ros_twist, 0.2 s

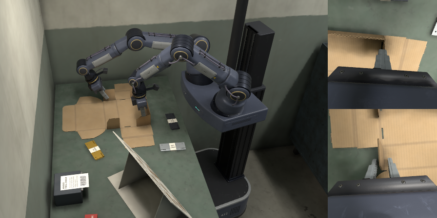R 548 -320 40, -47 10 -88, 21 98 0, 26. L 432 -49 81, -14 4 -99, 21 98 1, 0. Base. Camera 977 1318 1307, -34 -70 -63, -91 41 4

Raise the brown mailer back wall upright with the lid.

right_twist: {linear: {x: 0.000, y: 0.003, z: 0.000}, angular: {x: 0.00, y: 0.00, z: -0.02}}
right_gripper: {position: 0.001}
left_twist: {linear: {x: 0.000, y: 0.000, z: 0.000}, angular: {x: 0.00, y: 0.00, z: 0.00}}
left_gripper: {position: 0.000}
cmd_vel: {linear: {x: 0.000, y: 0.000}, angular: {z: 0.00}}
